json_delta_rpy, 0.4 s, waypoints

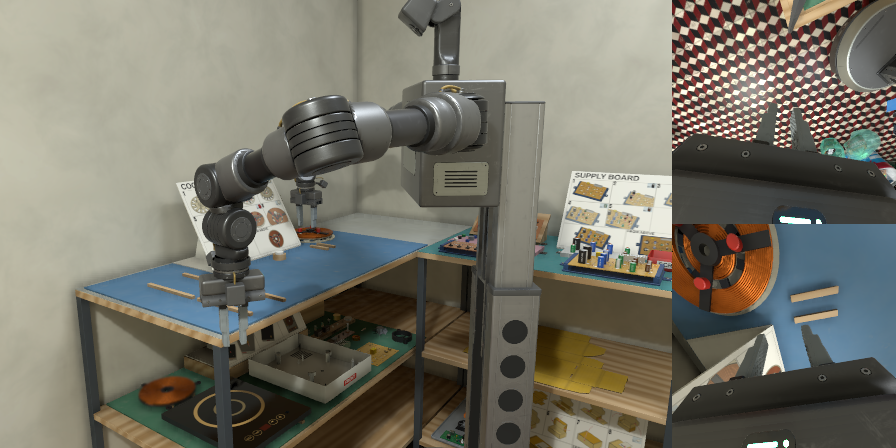R 421 -570 932, -2 -4 -100, -83 55 -1, 48. L 499 399 914, 0 0 -100, -94 -35 0, 20. Base. Camera 305 1314 1312, 1 -98 -20, -100 -1 -1

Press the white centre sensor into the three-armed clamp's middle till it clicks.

{"right": {"position": {"x": 73.6, "y": 148.6, "z": -14.7}, "rotation": {"roll": 2.1, "pitch": -0.9, "yaw": -23.2}}, "left": {"position": {"x": 0.7, "y": 0.3, "z": -0.7}}}
